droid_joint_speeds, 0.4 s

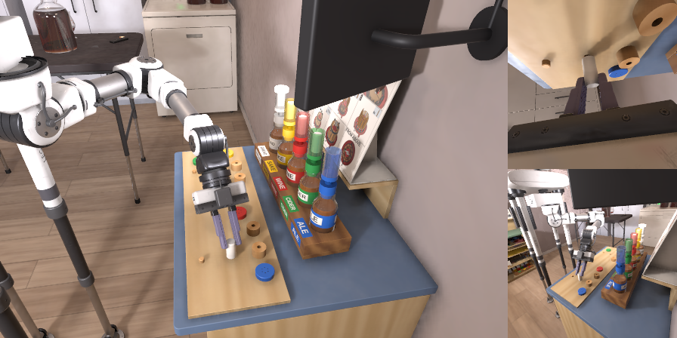R joints -69 88 101 132 93 44 9, 644 -112 58, 23 -60 -77, 94 35 1, 20. Torso joints 616. Base. Camera 674 -652 606, 3 83 -56, 100 -3 1

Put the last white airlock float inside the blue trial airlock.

[0.00, 0.17, -0.41, -0.03, -0.45, 0.19, 0.06, 0.84, 0.000, 0.000, 0.000, 0.000]
